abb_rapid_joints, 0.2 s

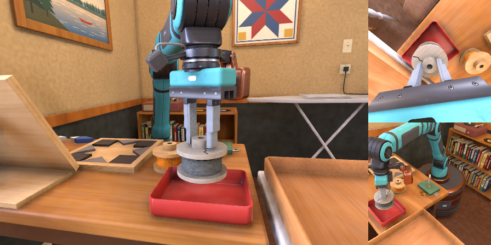R joints -12 34 55 0 90 -126, 968 186 923, 0 -1 -100, -68 -73 1, 35. Camera 1331 155 1023, -98 0 -19, 1 100 -3
MoveAbsJ [-11.7,34.5,55.2,-0.4,90.2,-125.5], vmax, fine, tool0;
g_MoveTo 35.5;

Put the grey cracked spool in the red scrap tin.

MoveAbsJ [-11.7,34.4,55.9,-0.4,89.5,-125.5], vmax, fine, tool0;
g_MoveTo 25.3;
